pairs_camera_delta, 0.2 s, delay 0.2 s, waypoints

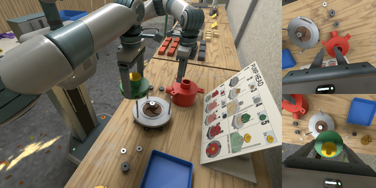R -24 -33 555, 3 75 67, -36 63 -69, 116. L 197 -84 696, 2 75 67, 46 -60 65, 44. Base. Camera 586, -2 -75 -67

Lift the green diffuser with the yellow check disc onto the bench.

R: position x=-61 y=+43 z=-13 rotation rx=-0.3 ry=-0.3 rz=+0.3 grip=-10 | L: position x=-23 y=+14 z=-11 rotation rx=+0.9 ry=+26.5 rz=+23.6 grip=-5 | base forward=+0 left=+0 turn_left=+0.0
